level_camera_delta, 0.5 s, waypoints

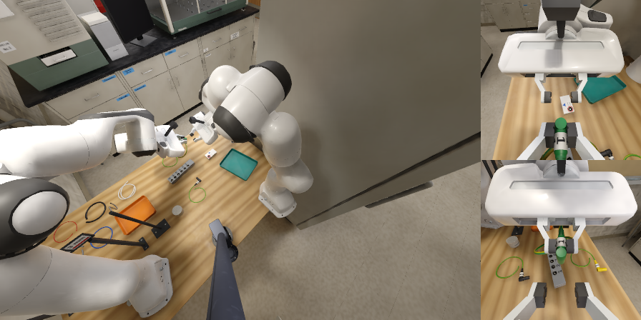R -251 684 544, -76 39 -52, -56 0 83, 33. L -297 666 513, 71 52 48, 56 0 -83, 13. Camera 897, 0 86 50, 100 0 0

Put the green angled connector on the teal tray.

R466507477501500500497 L500500500500500500487
